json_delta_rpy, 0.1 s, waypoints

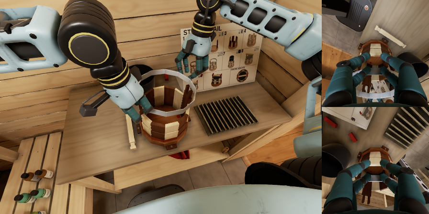R 466 -216 1037, -8 15 -99, -87 -50 0, 19, tips 18 -18 131, 19 18 131, -19 18 131, -19 -18 131. L 346 -8 1053, 8 -14 -99, 87 50 0, 21, tips 18 18 131, 19 -18 131, -19 -18 131, -19 18 131. Base. Head -15 54. Camera 124 -21 1363, 56 -15 -81, -26 -96 0

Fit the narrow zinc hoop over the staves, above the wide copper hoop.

{"right": {"position": {"x": -2.4, "y": 6.5, "z": -6.0}, "rotation": {"roll": 0.2, "pitch": 0.0, "yaw": 0.2}, "index": {"index_x": 0.0, "index_y": 0.2, "index_z": 0.1}, "middle": {"middle_x": 0.0, "middle_y": 3.0, "middle_z": 1.0}, "ring": {"ring_x": 0.0, "ring_y": -0.8, "ring_z": 0.5}}, "left": {"position": {"x": 2.2, "y": 0.9, "z": -12.2}, "rotation": {"roll": -0.4, "pitch": -0.3, "yaw": 0.0}, "grip": 0.18, "thumb": {"thumb_x": 0.0, "thumb_y": -0.4, "thumb_z": 0.6}, "index": {"index_x": 0.0, "index_y": 0.3, "index_z": 0.1}, "middle": {"middle_x": 0.0, "middle_y": -1.7, "middle_z": -0.1}, "ring": {"ring_x": 0.0, "ring_y": 0.2, "ring_z": 0.7}}, "base": {"forward": -0.1, "left": -0.2, "turn_left": 0.0}, "head": {"pan": 1.0, "tilt": -0.1}}
